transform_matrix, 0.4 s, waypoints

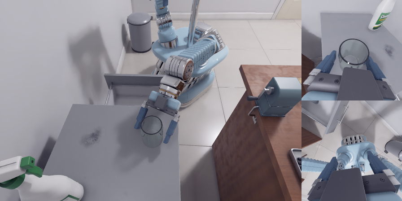R 312 14 506, 0 0 -100, 0 -100 0, 94. L 783 501 389, 79 29 -53, 35 -94 0, 94. Camera 932 699 877, -37 -48 -79, -76 65 -4
right matrix: 1.000 0.001 -0.002 0.312 0.001 -1.000 -0.002 0.014 -0.002 0.002 -1.000 0.506; gripper: 0.094
left matrix: 0.498 0.347 0.795 0.783 0.184 -0.938 0.294 0.501 0.847 0.000 -0.531 0.389; gripper: 0.094

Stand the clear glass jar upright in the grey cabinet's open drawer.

right matrix: 1.000 0.001 -0.001 0.313 0.001 -1.000 -0.001 0.014 -0.001 0.001 -1.000 0.506
left matrix: 0.499 0.347 0.794 0.782 0.184 -0.938 0.294 0.502 0.847 0.000 -0.531 0.388; gripper: 0.066
